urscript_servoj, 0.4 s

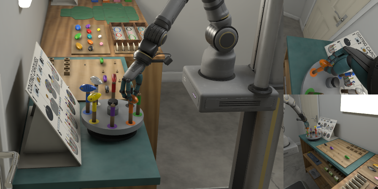R joints -7 17 30 115 -32 14 27, 439 273 164, 0 1 -100, 83 56 1, 10, tips 12 26 104, 20 49 106, 5 49 104. Torso joints 582. Base. Camera 619 1561 785, -15 -89 -43, -99 14 5
servoj([-0.1173, 0.3034, 0.5205, 2.0103, -0.5537, 0.2399, 0.4783])
rq_move(222)
set_thumb([0.012, 0.026, 0.104])
set_index([0.020, 0.049, 0.106])
set_middle([0.005, 0.049, 0.104])
set_torso([0.582])
set_base([0.000, 0.000, 0.0000])

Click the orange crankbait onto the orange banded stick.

servoj([-0.1136, 0.3097, 0.5231, 2.0106, -0.5513, 0.2474, 0.4729])
rq_move(255)
set_thumb([0.015, 0.046, 0.097])
set_index([0.018, 0.037, 0.102])
set_middle([0.005, 0.041, 0.101])
set_torso([0.581])
set_base([0.000, 0.000, -0.0001])
